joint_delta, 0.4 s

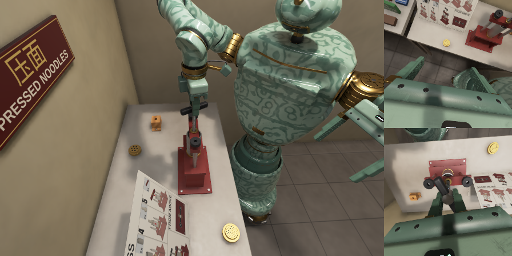R joints 144 30 -115 103 157 -99 128, 453 -129 344, 0 0 -100, 57 82 0, 24. L joints 87 69 -31 137 -119 121 -13, 387 248 378, 44 -30 -85, -62 -78 -5, 110. Torso joints 269. Base. Camera 806 177 734, -52 -47 -71, -67 74 0

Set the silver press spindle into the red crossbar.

R534484451502511541681562 L498501500501500499500500 B500500500
